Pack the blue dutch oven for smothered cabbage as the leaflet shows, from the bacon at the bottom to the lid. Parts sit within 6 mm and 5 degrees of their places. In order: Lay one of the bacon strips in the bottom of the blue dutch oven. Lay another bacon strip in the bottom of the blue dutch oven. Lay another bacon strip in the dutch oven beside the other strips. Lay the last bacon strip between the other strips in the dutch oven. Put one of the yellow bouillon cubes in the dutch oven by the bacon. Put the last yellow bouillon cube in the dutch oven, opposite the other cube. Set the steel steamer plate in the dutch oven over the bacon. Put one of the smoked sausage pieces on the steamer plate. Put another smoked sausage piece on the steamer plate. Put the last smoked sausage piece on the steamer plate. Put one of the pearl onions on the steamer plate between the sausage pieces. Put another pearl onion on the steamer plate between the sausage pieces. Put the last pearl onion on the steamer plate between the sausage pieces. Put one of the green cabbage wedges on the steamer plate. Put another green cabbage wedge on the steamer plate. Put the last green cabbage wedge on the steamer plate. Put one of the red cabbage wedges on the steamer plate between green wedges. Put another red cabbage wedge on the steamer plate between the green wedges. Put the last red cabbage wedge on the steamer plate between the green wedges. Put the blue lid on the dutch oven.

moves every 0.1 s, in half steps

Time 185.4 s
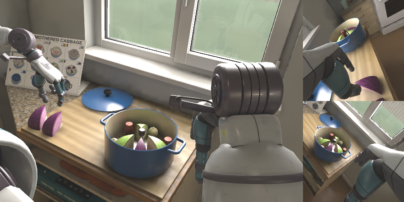C528 R533594370500600500511500599119t521486652i530630654m506630654e538626272 L410630480501600500404501528026t522474653i522409655m509446593e274564465

L411530547499510503500e447532466
L431524538499508503500
L457516525
L481510511501502502500
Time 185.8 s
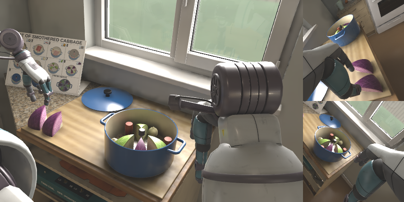C528 R533594370500600500511500599119t521486652i530630654m506630654e538626272 L393636489501600500406501534026t522474653i522409655m509446593e265570459

hold
hold
hold
L497520499
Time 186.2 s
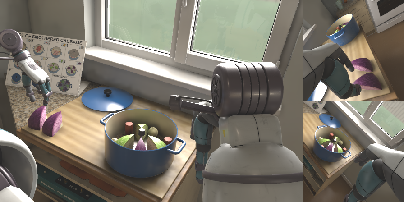C528 R533594370500600500511500599119t521486652i530630654m506630654e538626272 L392636489501600500406500534026t522474653i522409655m509446593e265570459

L497540499499498503500
L497552499
L500548500
L499540498e501506502
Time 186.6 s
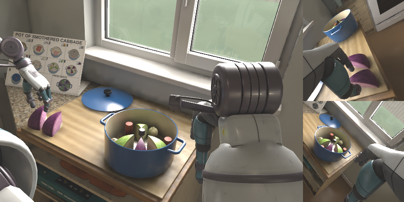C528 R533594370500600500511500599119t521486652i530630654m506630654e538626272 L392644489499600500406499533026t522474653i522409655m509446593e266573460

L499528498e501502502
L500512500e500498500
L500504500
hold
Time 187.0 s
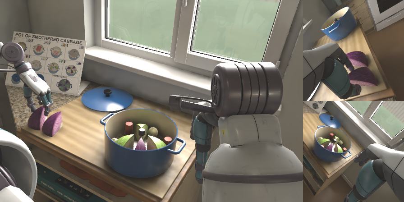C528 R533594370500600500511500599119t521486652i530630654m506630654e538626272 L391648489499600500406499533026t522474653i522409655m509446593e266573460

Lt500498500i500503500
Lt500495500i501506500
Lt500491500i501509500
Lt500490500i501510500
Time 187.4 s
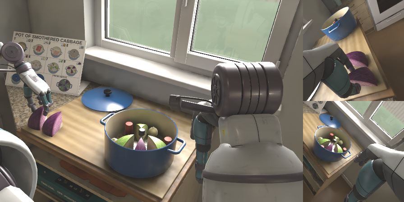C528 R533594370500600500511500599119t521486652i530630654m506630654e538626272 L391648489499600500406499533018t522469653i523415655m509446593e266573460

Lt500490500
Lt500496500i500503500
Lt500498499i500505498m500500499
Lt501493498i502511497m500500496
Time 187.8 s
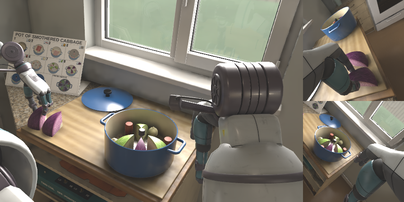C528 R533594370500600500511500599119t521486652i530630654m506630654e538626272 L391648489499600500406499533012t522465654i523419655m509446593e266573460

Lt501488496i502515495
Lt501487496m500500496
Lt501485496i502515496m500500496
Lm500500496
